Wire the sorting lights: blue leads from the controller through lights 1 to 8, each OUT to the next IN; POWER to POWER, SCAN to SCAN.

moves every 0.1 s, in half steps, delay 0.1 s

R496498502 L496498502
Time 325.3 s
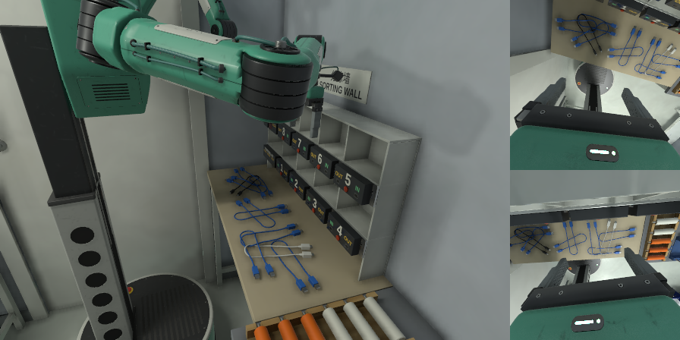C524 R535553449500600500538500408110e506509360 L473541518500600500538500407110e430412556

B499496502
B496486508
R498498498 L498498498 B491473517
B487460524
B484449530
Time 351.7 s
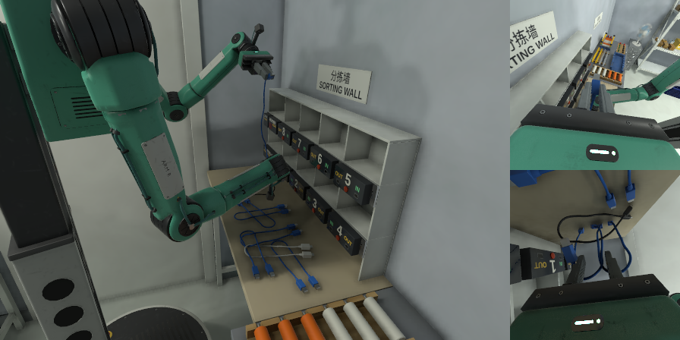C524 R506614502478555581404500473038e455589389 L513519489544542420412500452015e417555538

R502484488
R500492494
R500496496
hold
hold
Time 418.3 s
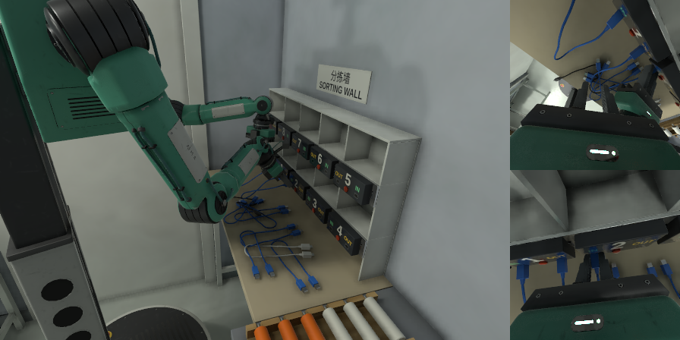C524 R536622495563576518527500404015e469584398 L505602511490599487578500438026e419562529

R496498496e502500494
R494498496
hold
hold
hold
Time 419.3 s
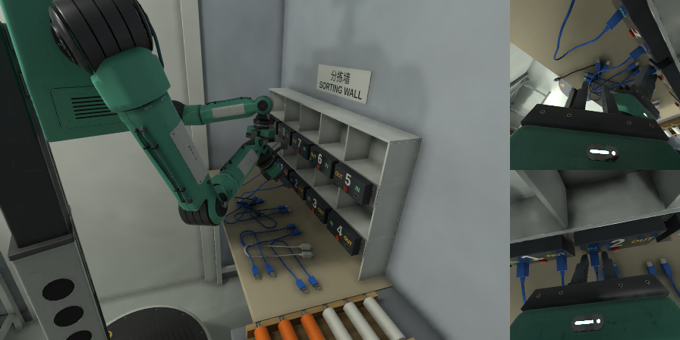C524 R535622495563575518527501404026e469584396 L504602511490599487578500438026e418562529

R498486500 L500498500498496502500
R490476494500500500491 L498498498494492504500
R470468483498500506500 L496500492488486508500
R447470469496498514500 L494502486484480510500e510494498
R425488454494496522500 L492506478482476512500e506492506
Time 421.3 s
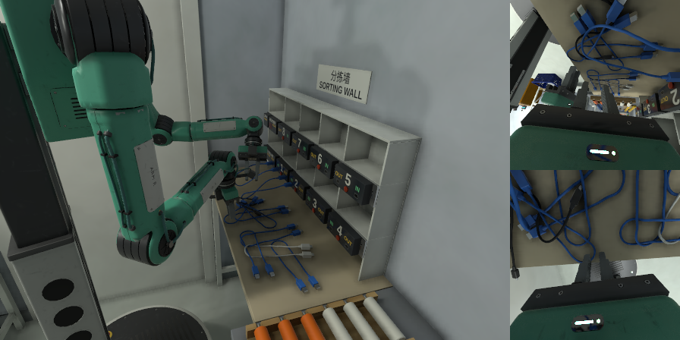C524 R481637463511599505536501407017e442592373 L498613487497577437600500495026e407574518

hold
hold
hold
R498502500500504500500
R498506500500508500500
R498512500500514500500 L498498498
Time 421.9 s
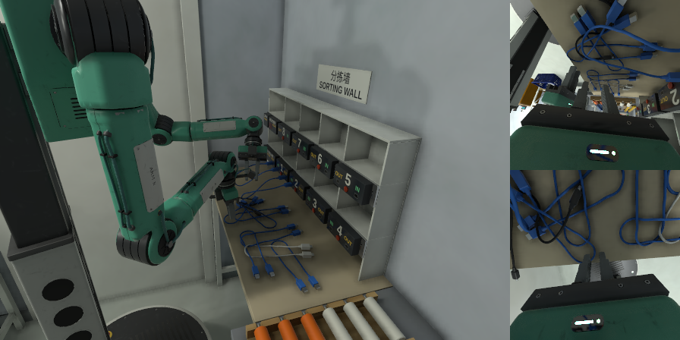C524 R480638463511599505533501406017e442592373 L499613487497577437600500495026e407574518

R500516500500520500500
R498518502500522500500
R498518502500520500500
R498520500500514500500
R500520498
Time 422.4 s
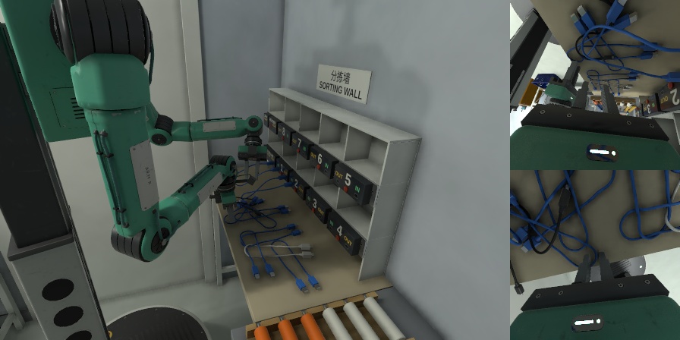C524 R480643464511599503517501401017e438591376 L498613487497577437600500495026e407574518

R500520498500502500500
R500518500
hold
hold
R498504498500500500483
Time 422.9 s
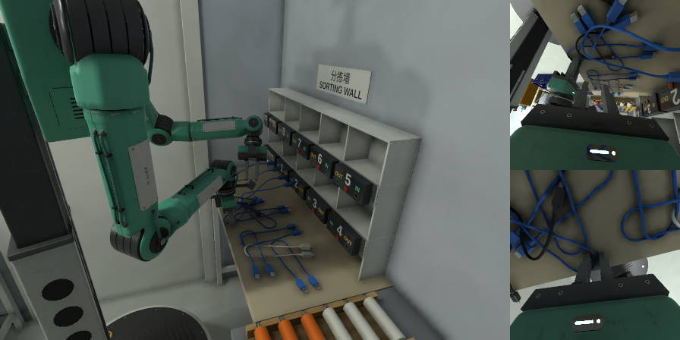C524 R481646464511599502516501401017e437591377 L498613487497578437600500495026e407574518

hold
hold
hold
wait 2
R500498496500498500500
R504490490500494500500
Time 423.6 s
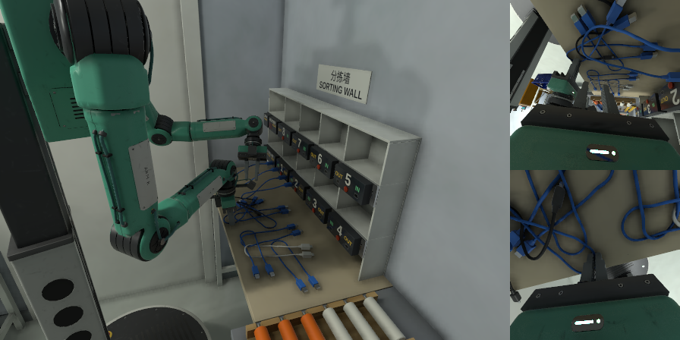C524 R480646464511599503516501401004e437591376 L498613487497577437600500495026e407574518

R512488480500482500500
R517492468500472500500
R521496460500464500500
R523498456500462500500
R525498455500462500500
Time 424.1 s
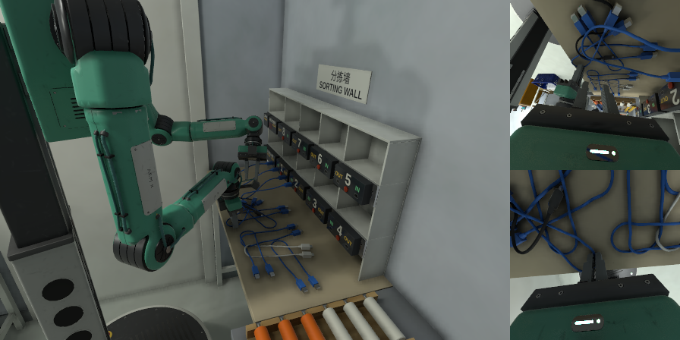C524 R485645456510599505541501409004e444591366 L498613487497577437600500495026e407574518

R525498457500462500500
R525498457500460500500e553488445
R523498456500460500500
R525498453500460500500
R523498456500460502500
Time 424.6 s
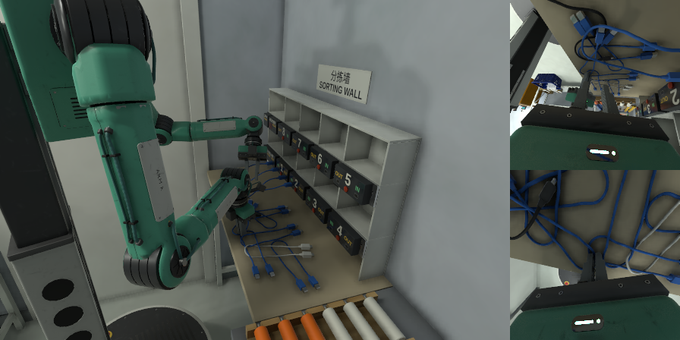C524 R492644444508599509570501429004e456588351 L499613487497577437600500495026e407574518

R523498456500460502500
R523498458500462500500
R521498462500464500500
R517500468500470500500
R512504478500480500500
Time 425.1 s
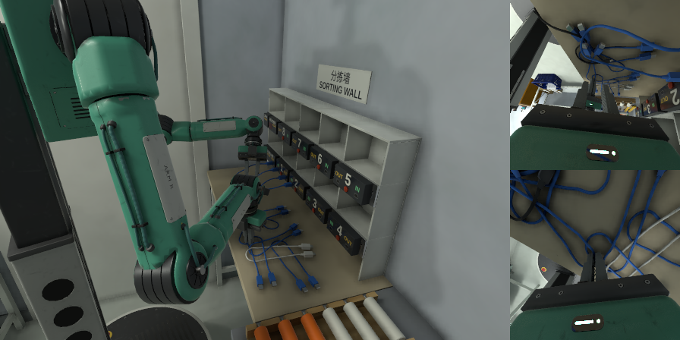C524 R498644434504599511590501456004e467583339 L499613487497578437600500495026e407574518

R506508488500490500523
R502506496
R500504498
hold
hold
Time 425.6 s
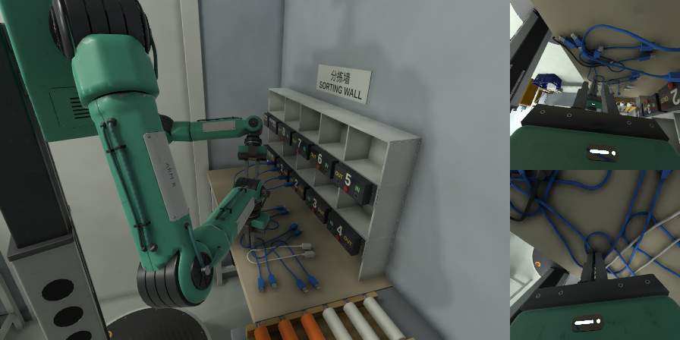C524 R499645433504599512592501460003e468582338 L498613487497578437600500495026e407574518

hold
hold
hold
R500502498
R500496498
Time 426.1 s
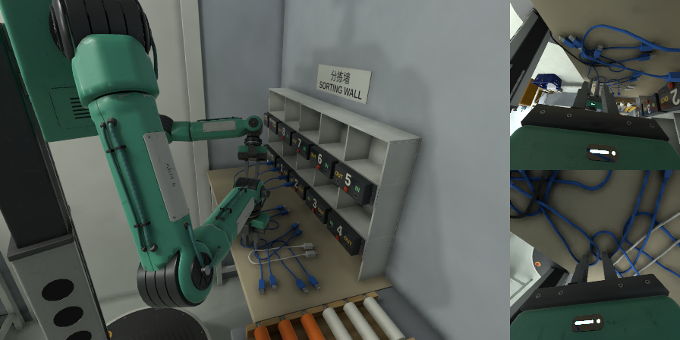C524 R498645433504599512592501460026e468582338 L498613487497578437600500495026e407574518

R500486498
R500468500
R498456500
R496462500
R496474500
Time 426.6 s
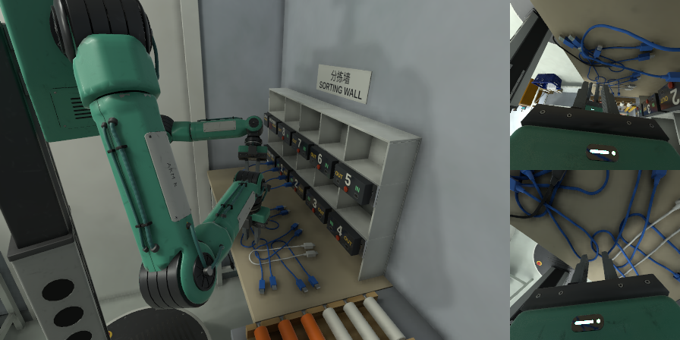C524 R499638433504599512591501460027e469581337 L499613487497578437600500495026e407574518

R498486500
hold
hold
R498498500
hold
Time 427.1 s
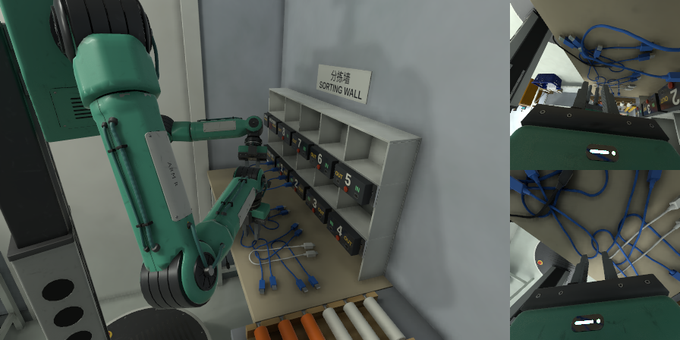C524 R499636433504599512591501459027e470581337 L499613487497578437600500495026e407574518

hold
hold
hold
hold
hold
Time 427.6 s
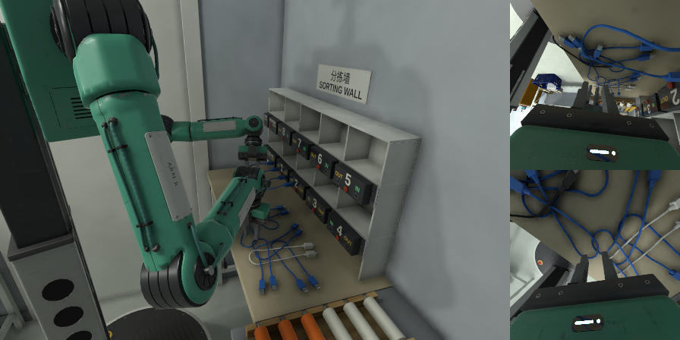C524 R499636433504599512591501459027e470581337 L499613487497578437600500495026e407574518

hold
hold
hold
hold
hold
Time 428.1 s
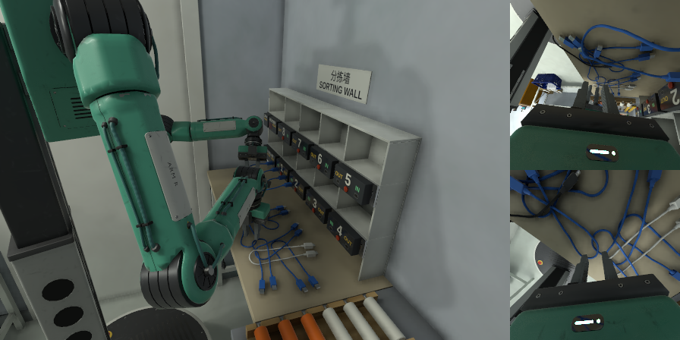C524 R499636433504599512591501459027e470581337 L499613487497578437600500495026e407574518

hold
hold
hold
hold
hold
